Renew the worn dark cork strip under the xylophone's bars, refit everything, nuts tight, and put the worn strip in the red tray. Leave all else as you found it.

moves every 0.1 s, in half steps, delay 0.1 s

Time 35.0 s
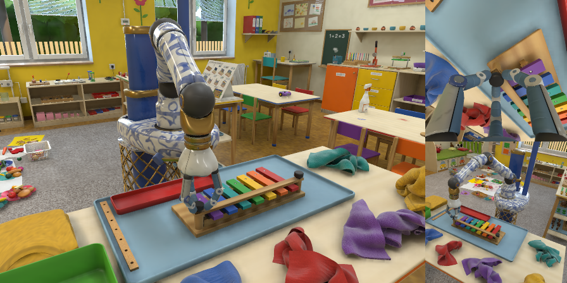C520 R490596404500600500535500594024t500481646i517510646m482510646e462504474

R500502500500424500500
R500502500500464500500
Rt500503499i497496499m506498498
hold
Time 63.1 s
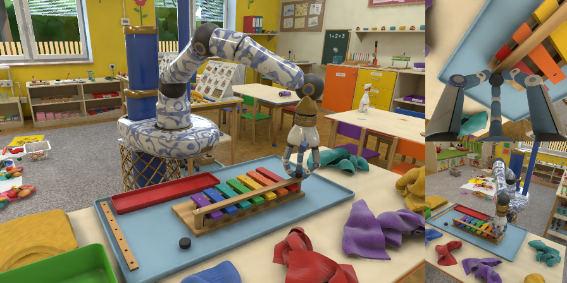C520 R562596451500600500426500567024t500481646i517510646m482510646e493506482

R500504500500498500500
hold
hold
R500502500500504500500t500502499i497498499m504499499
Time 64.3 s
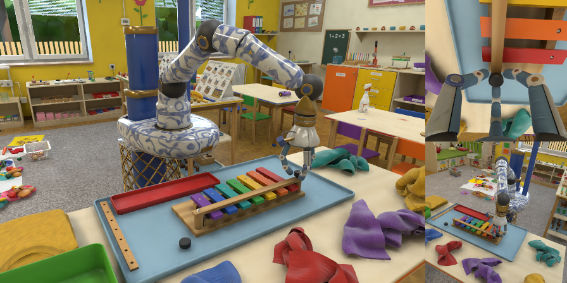C520 R562596451500600500511500599032t500476646i521512646m479512647e497502487

R499502502500612500500t500499500
R500500500500610500500i501501500
R500500500500610500500
R500502500500612500500
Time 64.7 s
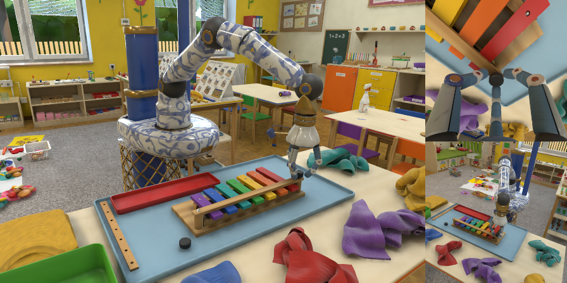C520 R562596451500600500581500559033t500475647i521512646m479513647e500500491

R499502502500610500500
R499502502500610500500
R500502500500612500500
R500502500500612500500
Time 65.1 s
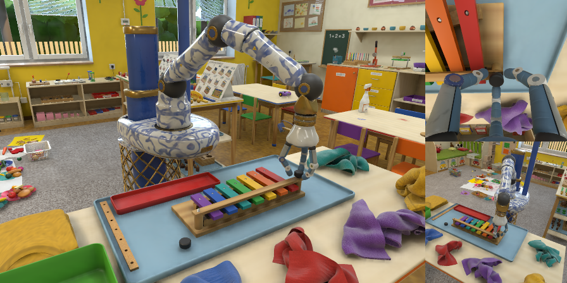C520 R562596451500600500598500481034t500475647i522513646m479513647e504499496

R500502500500612500500
R500502500500610500500
R500502500500610500500
R500502500500610500500
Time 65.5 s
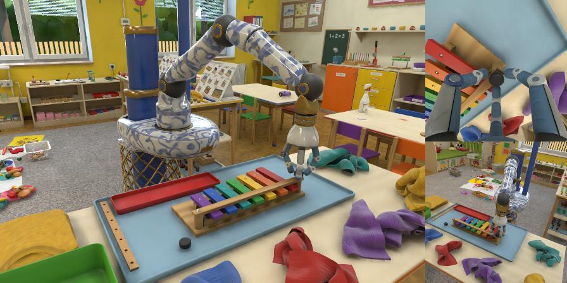C520 R562596451500600500553500415034t500475647i522513646m479513647e508499500

R500502500500612500500
R500502500498612499500
R500502500498610499500
R500502500500610500500
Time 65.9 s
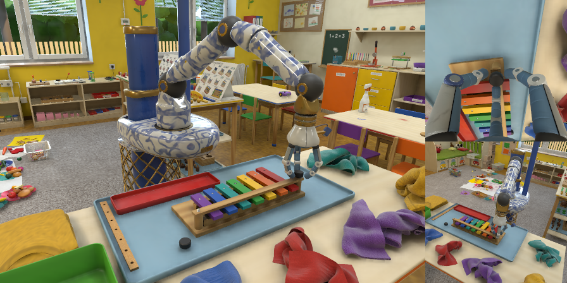C520 R562596451500600500473500404034t500475647i522513646m479513647e512500504

R500502500500610500500
R500502500500610500500
R500502500500602500500
R500502500500564500500
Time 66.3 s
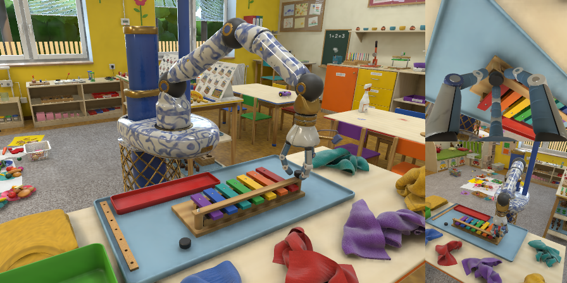C520 R562596451500600501412500452034t500475647i522513646m479513647e516501508

R500502500498524499500
hold
hold
Rt500503500i498499500m503498499
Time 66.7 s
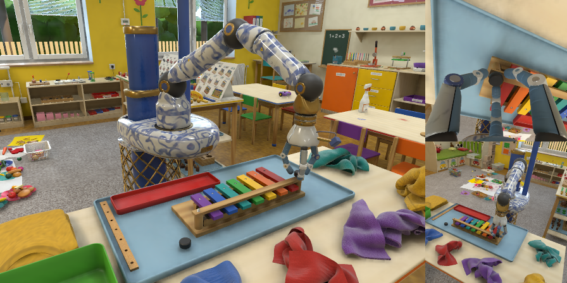C520 R562596451500600500408500462034t500475647i521513646m479513647e516501509

Rt500505500i497498500m505497499
Rt500505500i497498500m505497500
Rt500505500i496498500
Rt500500499i496498500m499500500
Rt500501499i500499500m502498499
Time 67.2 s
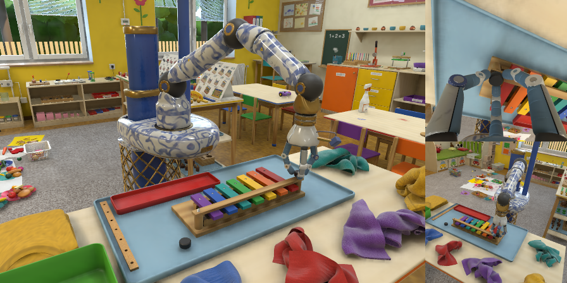C520 R562596451500600500408500462026t500479646i518510647m482510647e516501509

Rt500505498i496497498m507496497
Ri497498498
R500502500500492500500
R498502499502456501500
R498502499502416501500t500504499
R500502500500398500500i496498498
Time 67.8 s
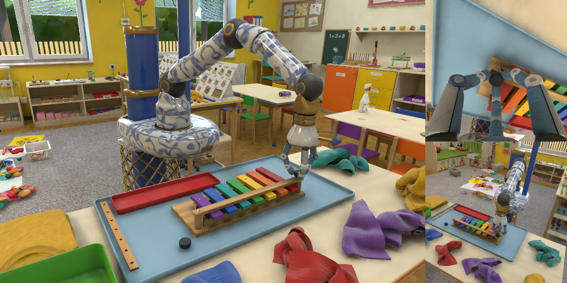C520 R562596451500600500418500442024t500480647i518510646m483510647e515501507

R500502500500394500500t500505498i495497498
R500502500500394500500m507496497
R500502500500392500500t500506498m508495497
R500502500500392500500
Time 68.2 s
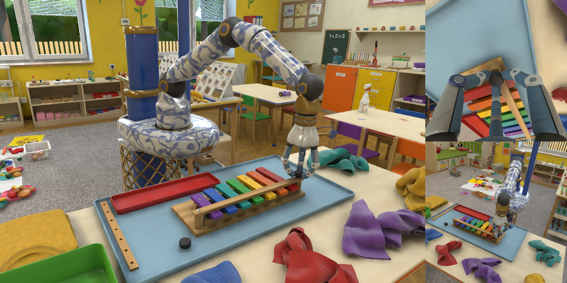C520 R562596451500600500483500402024t500481647i517510646m483510647e511500503

R500502500500392500500
R500502500500394500500
R500502500500392500500
R500502500502392501500
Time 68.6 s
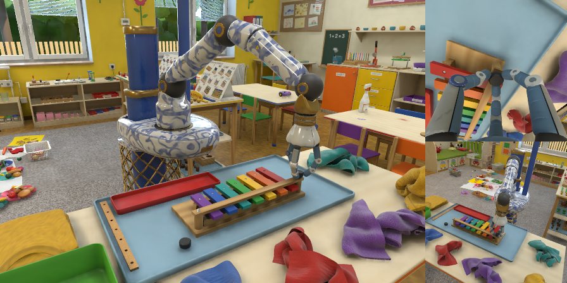C520 R562596451500600500558500419024t500481647i517510646m483510647e507499499

R500502500502394501500
R500502500500392500500
R500502500500392500500
R500502500500392500500
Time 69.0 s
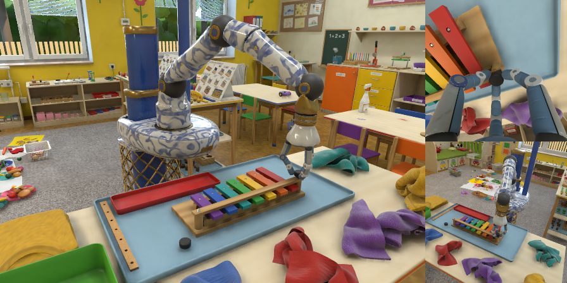C520 R562596451500600500599500485024t500481647i517510646m483510647e504500495

R500504500500392500500
R499502502500394500500
R499502502500394500500
R500504500500394500500
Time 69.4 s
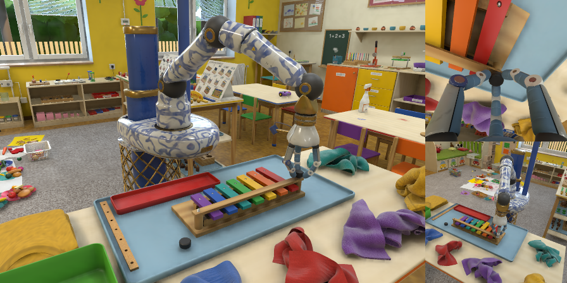C520 R562596451500600500580500560024t500481647i517510646m483510647e500500491

R500502500502394501500i495496498m509497496
R499502502502394501500
R499504502500392500500
R497504501500392500500
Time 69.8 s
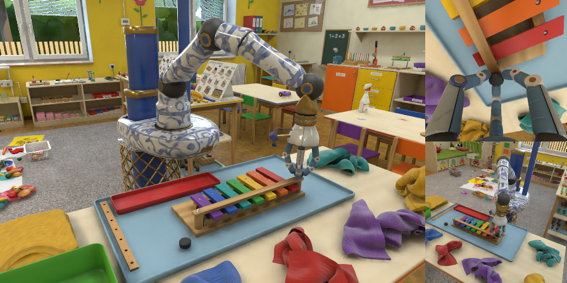C520 R562596451500600500514500599024t500481647i518510646m483510647e496503486

R497502501500392500500
R498502499500394500500
R498504499500400500500
R497504501500436500500
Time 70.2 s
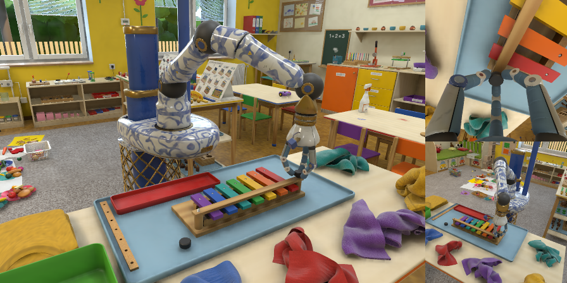C520 R562596451500600500439500579024t500481647i518510646m483510647e493505483

hold
hold
hold
R498502499500504500500t500503499i497499499m504498499
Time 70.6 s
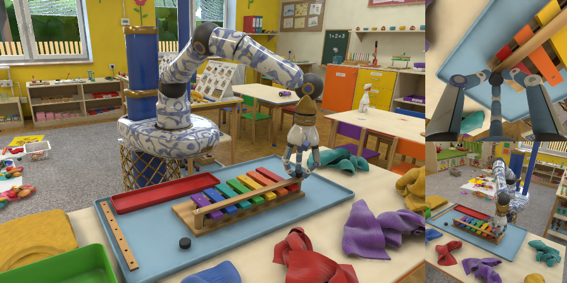C520 R562596451500600500425500566024t500480647i518509646m483510647e493505482

R498502499500508500500t500499500i499500500m501500500
R498502499500526500500i501500500m499500500
R500504500500548500500t500498500i502501500m499501500
R500504500500576500500t500498500i502502500m498501500
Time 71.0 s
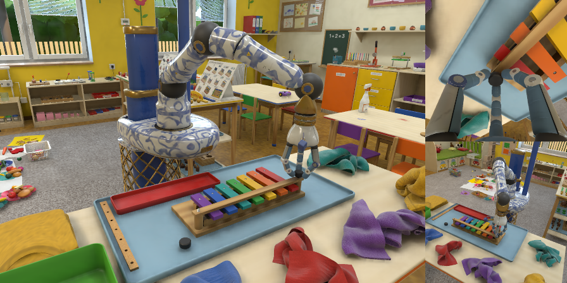C520 R562596451500600500439500579027t500478647i519510646m482511647e493505483

R500502500500598500500t500497500i503502500
R500500500500608500500t500497500m497501499
R500500500500612500500m497501499
R500502500500610500500
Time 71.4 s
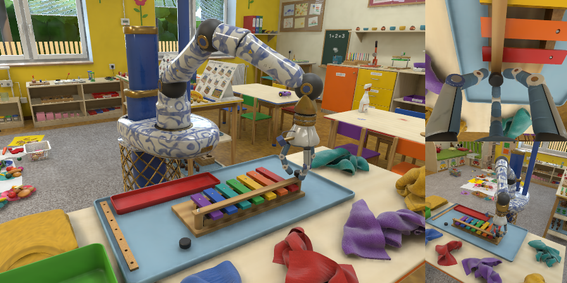C520 R562596451500600500511500599033t500475647i521512646m479512647e497502487

R500502500500610500500t500500499i500501500m499500500
R500502500500610500500i500501500
R499502502500610500500
R499502502500612500500
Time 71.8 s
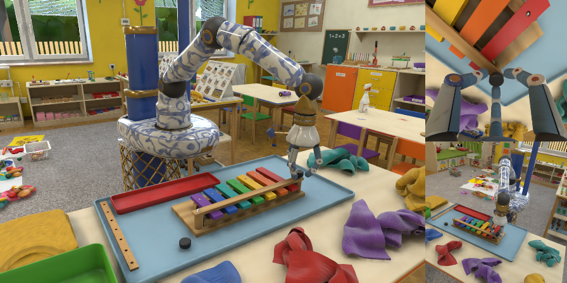C520 R562596451500600500580500559034t500475646i521512646m478512647e500500491

R500500500500610500500
R500502500500608500500
R500502500500608500500
R500502500500610500500
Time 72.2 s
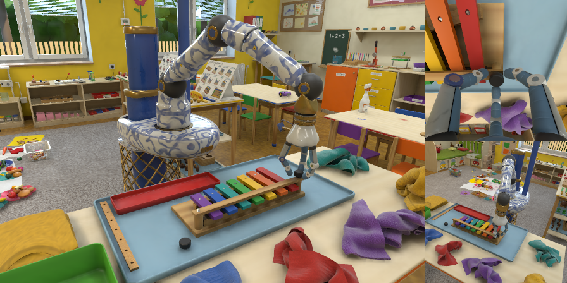C520 R562596451500600500598500482034t500475646i521513646m478512647e504499496

R500502500500610500500
R500502500500610500500
R500502500500610500500
R502502501500610500500
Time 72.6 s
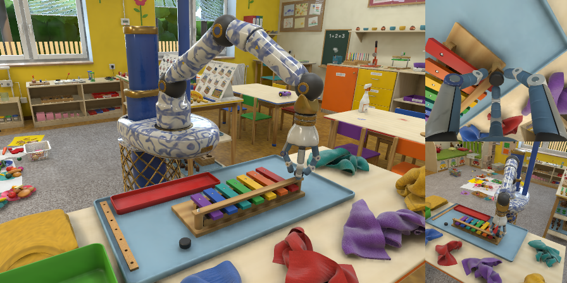C520 R562596451500600500554500416034t500475646i521513646m478512647e508499500

R502502501500610500500
R500502500498610499500
R498502499498610499500
R500502500500610500500
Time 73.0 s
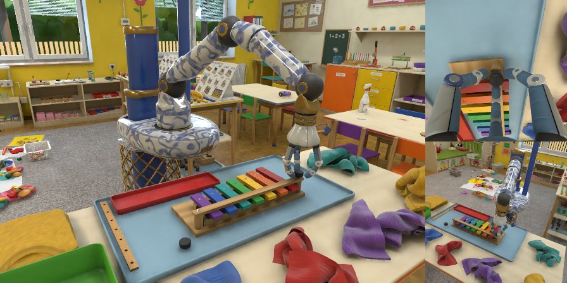C520 R562596451500600500476500403034t500475646i521513646m478512647e512500505

R500502500500610500500
R500502500500612500500
R500502500500602500500
R500502500500564500500
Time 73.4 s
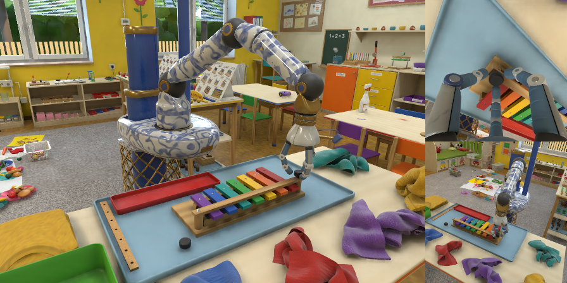C520 R562596451500600501414500450034t500475646i521513646m478512647e516501508

R500502500498524499500
hold
R500502500500500500500
hold
